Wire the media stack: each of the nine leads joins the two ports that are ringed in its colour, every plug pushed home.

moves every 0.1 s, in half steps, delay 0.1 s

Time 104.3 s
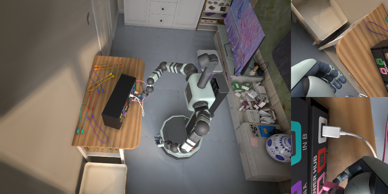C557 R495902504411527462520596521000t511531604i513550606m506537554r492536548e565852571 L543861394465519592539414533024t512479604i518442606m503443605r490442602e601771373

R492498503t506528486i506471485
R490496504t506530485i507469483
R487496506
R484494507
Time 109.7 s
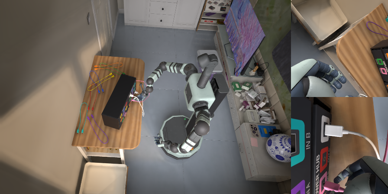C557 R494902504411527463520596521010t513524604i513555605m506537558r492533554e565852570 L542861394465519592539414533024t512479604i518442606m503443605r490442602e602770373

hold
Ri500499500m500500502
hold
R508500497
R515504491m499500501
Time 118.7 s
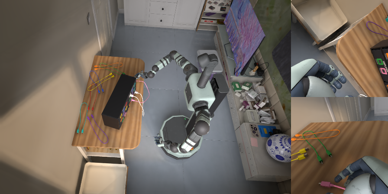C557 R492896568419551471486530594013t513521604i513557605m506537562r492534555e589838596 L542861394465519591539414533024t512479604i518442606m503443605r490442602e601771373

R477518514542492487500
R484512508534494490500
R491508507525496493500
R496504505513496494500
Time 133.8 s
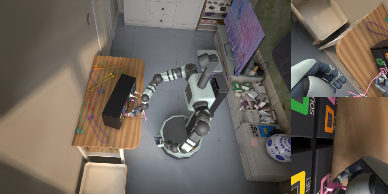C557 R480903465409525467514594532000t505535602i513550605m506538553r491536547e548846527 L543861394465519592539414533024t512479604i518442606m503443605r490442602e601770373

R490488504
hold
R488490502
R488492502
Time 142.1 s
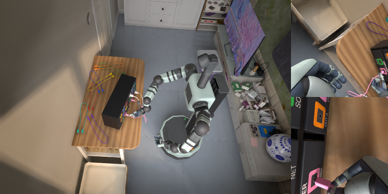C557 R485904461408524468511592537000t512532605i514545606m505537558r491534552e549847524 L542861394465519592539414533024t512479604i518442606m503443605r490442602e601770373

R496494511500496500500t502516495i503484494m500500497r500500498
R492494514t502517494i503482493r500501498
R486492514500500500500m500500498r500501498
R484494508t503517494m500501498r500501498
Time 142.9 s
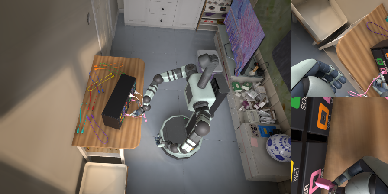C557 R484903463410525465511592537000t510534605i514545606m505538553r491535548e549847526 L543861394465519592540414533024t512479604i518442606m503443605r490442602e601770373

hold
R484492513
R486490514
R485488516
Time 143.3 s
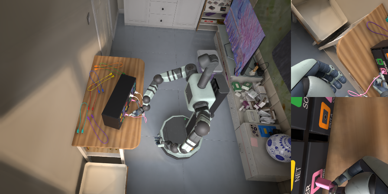C557 R483903462410525465511592537000t510534605i514545606m505538553r491536547e548846526 L543861394465519592540414533024t512479604i518442606m503443605r490442602e601770373

hold
R485490516
hold
R484492513
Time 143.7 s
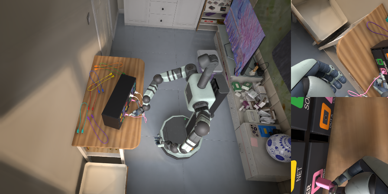C557 R484903463410526464511592537000t510534605i514545606m505538553r491536547e548846526 L543861394465519592539414533024t512479604i518442606m503443605r490442602e601770373

R484494513
R484494513
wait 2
R488498508
R493500506
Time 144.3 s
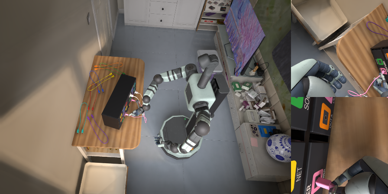C557 R484903462410525465511592537000t510534605i514545606m505538553r491536547e548846526 L543861394465519592540414533024t512479604i518442606m503443605r490442602e601770373

R497500503
R501500503
R504500501
R504500501
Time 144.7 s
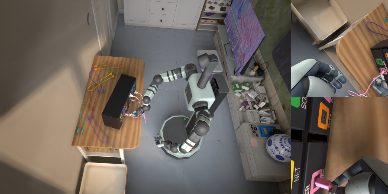C557 R484903462409525466511592537000t510534605i514544606m505538553r491536547e549847525 L542861394465519592539414533024t512479604i518442606m503443605r490442602e601770373

hold
hold
R504498501t504514494i503486494m500500501r500500501
Rt503504498i501496498m500499504r500499504
R506498502t502492500i499509500m500499507r500500506
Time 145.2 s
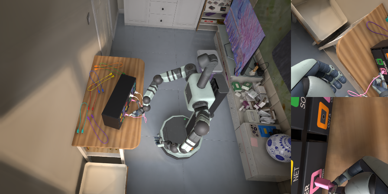C557 R484904462409524466511592537000t511534605i514544606m505538553r491536547e549847525 L542861394465519592539414533024t512479604i518442606m503443605r490442602e601770373

Rt501488500i499513500m500500506r500498507
Rt501488500i499514500r500499506
Rt500492500i499509500m500500502r500499505
Rt500497500i500503500m500500502
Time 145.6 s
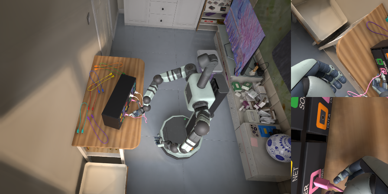C557 R484904462409524466511592537012t513523605i513556605m505537560r491534555e549847525 L542861394465519592540414533024t512479604i518442606m503443605r490442602e602770373

Rr501500500
Ri500499500r500500499
R503496503t500501500m500500501
R511494504r500500499
R524488505
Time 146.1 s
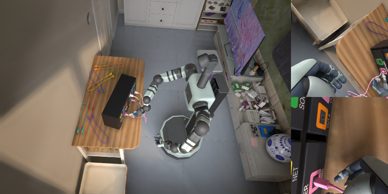C557 R485903462409524466511592537013t513521605i513557605m505537561r491534556e549847525 L542861394465519592539414533024t512479604i518442606m503443605r490442602e602770373

R538482507
R551476508498500499500e508520518
R561468509494496498500
R565462509489490496500
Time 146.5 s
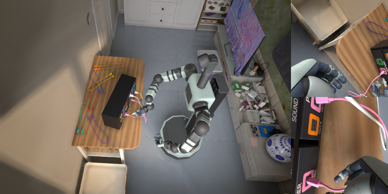C557 R494900463410525465511593536013t513522605i513557605m505537562r492534555e550849529 L542861394465519592539414533024t512479604i518442606m503443605r490442602e602770373

R565458511483484495500
R564454513476478490500
R564452517468470487500
R563450525467464487500
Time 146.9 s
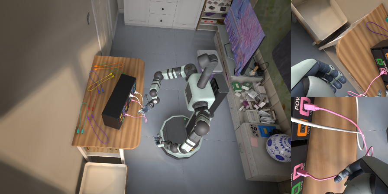C557 R508890465417523449512596524013t513522605i513557605m505537562r492534555e552852540 L542861394465519592540414533024t512479604i518442606m503443605r490442602e602770373

R563452541468462489500e548500627
R561454557468460494500
R554458576471460501500
R546464594477462508500
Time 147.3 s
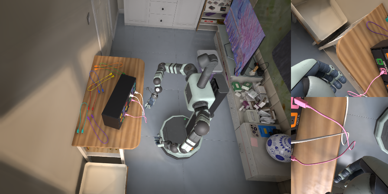C557 R521880474437513424515599505013t513522605i513557605m505537562r492534555e562851567 L542861394465519592539414533024t512479604i518442606m503443605r490442602e602771373

R536472607483466515500
R525478614489470522500
R516484616497476525500
R509488618503482525500
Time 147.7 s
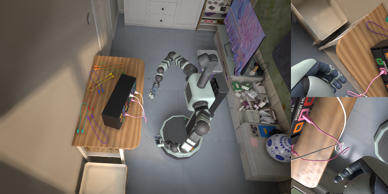C557 R529874497456498410502600497013t513522605i513557605m505537562r492534555e585839594 L543861394465519592540414533024t512479604i518442606m503443605r490442602e602771373

R501490621509488525500
R494492623515492528500
R489492618524498527500
R485494617530504527500
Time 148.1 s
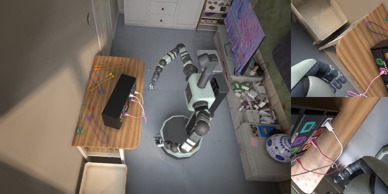C557 R529872523464499407483598506013t513522605i513557605m505537562r492534555e603822603 L542861394465519592539414533024t512479604i518442606m503443605r490442602e601771373

R480494613534510527500
R478496612540514525500e531456498
R478494603539514522500
R479496589536514519500
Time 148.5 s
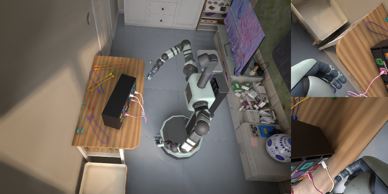C557 R524872549456517412466588534013t513522605i513557605m505537562r492534555e613811603 L542861394465519591539414533024t512479604i518442606m503443605r490442602e601771373

R482498566528512516500
R488498545520508510500
R495498524511504504500
R501498509506502502500
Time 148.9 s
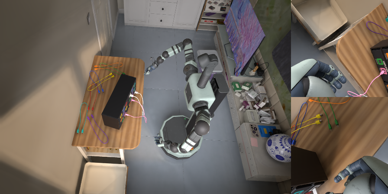C557 R520872562447528420461576552013t513522605i513557605m505537562r492534555e616807603 L542861394465519591539414533024t512479604i518442606m503443605r490442602e602771373

R502498501
hold
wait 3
R501500496
hold
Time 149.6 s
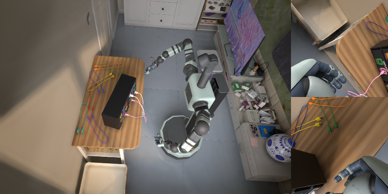C557 R520872562447528420461575553013t513522605i513557605m505537562r492534555e616807603 L542861394465519591539414533024t512479604i518442606m503443605r490442602e602771373

hold
hold
B502498501
B508494502
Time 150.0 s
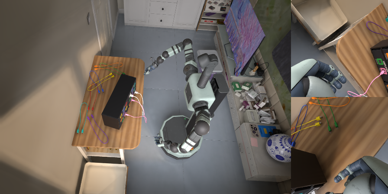C557 R520872562447528420461575553013t513522605i513557605m505537562r492534555e616807603 L542861394465519591539414533024t512479604i518442606m503443605r490442602e602771373

B518487505
B528481508
B537475511
B544470512
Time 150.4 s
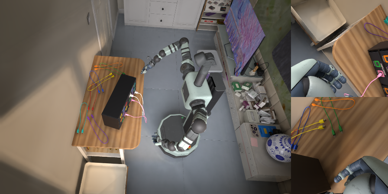C557 R510871565448528419460575552013t513522605i513557605m505537562r492534555e607807607 L535861397463519591539414534024t512479604i518442606m503443605r490442602e596771377

B548466513
B551464514
B553464515
B553464515
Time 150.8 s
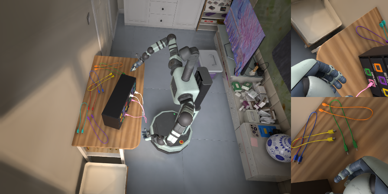C557 R482872573452528417458575550013t513522605i513557605m505537562r492534555e580807618 L515861407459519589537414536024t512479604i518442606m503443605r490442602e578771387

B551465515
B546469514
B540472512
B533477509
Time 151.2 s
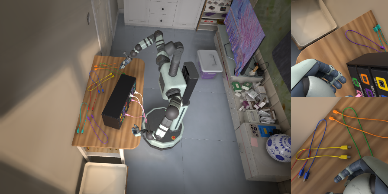C557 R455872579456528415456575548013t513522605i513557605m505537562r492534555e550807628 L495861414455520587536414537024t512479604i518442606m503443605r490442602e559771398

B524483507
B516489505
hold
hold
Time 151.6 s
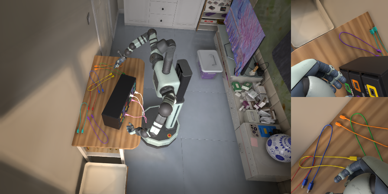C557 R443872581457528414455575547013t513522605i513557605m505537562r492534555e535807633 L486861417454520586535414538024t512479604i518442606m503443605r490442602e549771403

hold
hold
hold
hold
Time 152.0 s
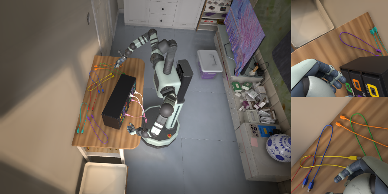C557 R444871581457528414454575548013t513522605i513557605m505537562r492534555e535807633 L488861417454519586535414538024t512479604i518442606m503443605r490442602e548771403

hold
hold
hold
R493504506506504500500
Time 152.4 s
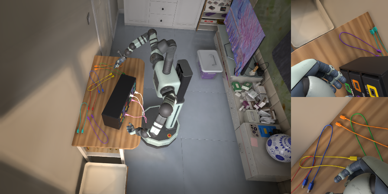C557 R444872581457528414455575548013t513522605i513557605m505537562r492534555e534807633 L487861417454519586535414538024t512479604i518442606m503443605r490442602e548771403

R478510513512506503500
R461518523522512505500 L500500500
R445524534533518505500
R432530541539522505500
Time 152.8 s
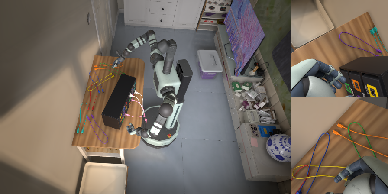C557 R435876586449540424458565563013t513522605i513557605m505537562r492534555e529813633 L487861417454519586535414538024t512479604i518442606m503443605r490442602e548771403

R420536548545524507500
R415540550548526509500
R413542549549526507500
R416548548549526507500
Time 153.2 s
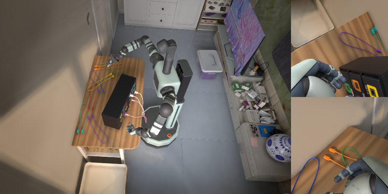C557 R419884596436557448467542585013t513522605i513557605m505537562r492534555e518825630 L487861417454519586535414538024t512479604i518442606m503443605r490442602e548771403

R419554545546526508500
R428554540542524508500
R441550534536520506500
R460538525526516504500
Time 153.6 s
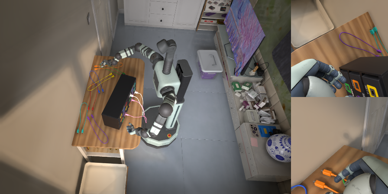C557 R401896606427565480483511598013t513522605i513557605m505537562r492534555e504839619 L487861417454519586535414538024t512479604i518442606m503443605r490442602e548771403

R476522516516510504500
R490510509507504503500
hold
hold
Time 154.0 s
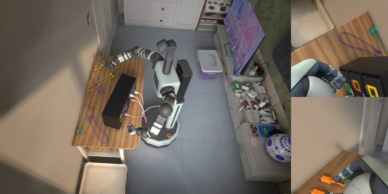C557 R396901610425566491489500599013t513522605i513557605m505537562r492534555e498844612 L487861417454519586535414538024t512479604i518442606m503443605r490442602e548771403

hold
R492506499500498500500
R481512499500496500500
R470520499500494500500
